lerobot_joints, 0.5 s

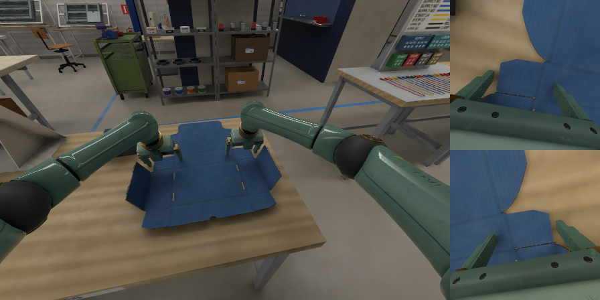R joints 80 23 -77 62 92 -87 -116, 657 -176 869, 25 6 -97, 0 -100 -6, 109. L joints 78 17 -72 59 88 -91 -113, 655 129 870, 25 -6 -97, -1 -100 6, 110. Torso joints 304. Base. Head -11 42. Camera 162 -15 1346, 73 -13 -67, -18 -98 0
{"right_j1.pos": 80.3, "right_j2.pos": 23.3, "right_j3.pos": -77.2, "right_j4.pos": 61.8, "right_j5.pos": 91.7, "right_j6.pos": -86.8, "right_j7.pos": -115.8, "right_grip.pos": 100, "left_j1.pos": 78.2, "left_j2.pos": 16.7, "left_j3.pos": -72.5, "left_j4.pos": 59.2, "left_j5.pos": 87.9, "left_j6.pos": -90.7, "left_j7.pos": -112.6, "left_grip.pos": 100, "t1.pos": 304.3, "forward.pos": 0.0, "left.pos": 0.0, "turn_left.pos": 0.0, "pan.pos": -10.5, "tilt.pos": 42.3}

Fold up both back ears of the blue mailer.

{"right_j1.pos": 79.9, "right_j2.pos": 21.6, "right_j3.pos": -77.5, "right_j4.pos": 60.7, "right_j5.pos": 90.8, "right_j6.pos": -86.2, "right_j7.pos": -115.2, "right_grip.pos": 100, "left_j1.pos": 77.9, "left_j2.pos": 14.8, "left_j3.pos": -72.8, "left_j4.pos": 57.8, "left_j5.pos": 86.9, "left_j6.pos": -89.9, "left_j7.pos": -112.2, "left_grip.pos": 100, "t1.pos": 304.2, "forward.pos": 0.0, "left.pos": 0.0, "turn_left.pos": 0.0, "pan.pos": -10.5, "tilt.pos": 42.3}
